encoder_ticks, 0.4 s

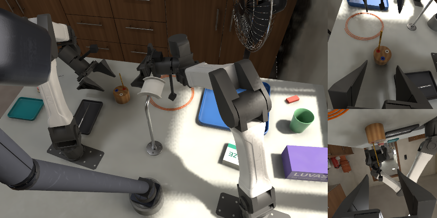R joints 45 29 100 -21 36 -13, 344 173 133, -17 97 -18, -98 -17 2, 75. L joints -29 27 104 79 52 45, 334 302 76, -6 -73 -68, -100 9 -1, 75. Camera -200 -185 785, 54 27 -80, 36 -93 -7
2563,2373,3191,1807,2463,1899,75,1723,2356,3234,2949,2640,2563,75

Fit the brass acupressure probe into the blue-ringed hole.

2570,2393,3175,1807,2480,1895,64,1748,2367,3247,2932,2632,2566,75
